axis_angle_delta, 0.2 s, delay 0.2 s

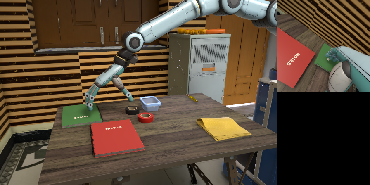R 205 960 612, 0 -11 -99, 0 99 -11, 114, tips 18 -27 139, 25 137 140, 5 137 141, -15 136 138, -33 131 117. Camera -599 1057 911, 92 -25 -30, -26 -97 -1

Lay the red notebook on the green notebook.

position: -10.6 0.6 0.2; rotation: 1.00 -0.01 -0.02 3.5; thumb: 0.1 -1.7 -1.4; index: 0.0 1.7 -1.5; middle: 0.0 1.6 -1.4; ring: 0.0 1.7 -1.4; little: -0.5 1.9 -1.9
